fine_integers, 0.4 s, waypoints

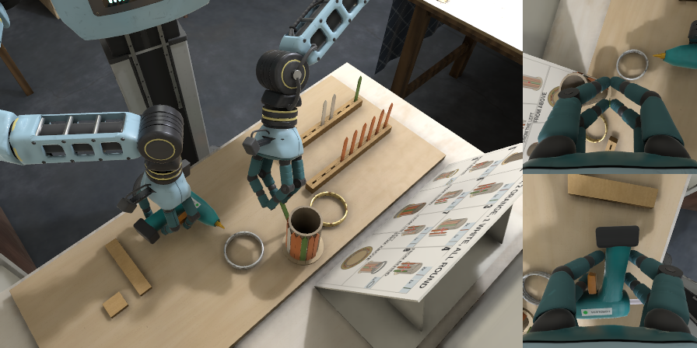R 454 -117 70, 4 -19 -98, -92 -39 3, 29, tips 19 -14 130, 19 31 131, -19 27 131, -19 -33 130. L 539 69 131, 50 -32 -81, -80 -53 -29, 0, tips 19 7 130, 19 -6 130, -19 -7 130, -19 7 130. Base. Camera 893 -107 777, -52 23 -82, 43 90 -3
45390,-11676,7037,25090,-16481,2119,2906,1891,-1449,13032,1857,3077,13110,-1857,2673,13118,-1857,-3315,13049,53884,6901,13138,25507,-15148,9726,0,1885,712,13013,1857,-621,13031,-1857,-746,13032,-1857,743,13035,0,0,0

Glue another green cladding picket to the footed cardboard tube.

45334,-11642,7153,25102,-16491,2110,1366,1848,-894,12849,1857,2392,13005,-1857,1968,12993,-1857,-2819,13038,55573,5562,12436,25478,-15139,9822,0,1887,545,12941,1857,-328,12872,-1857,-377,12871,-1857,371,12872,-10,6,-1
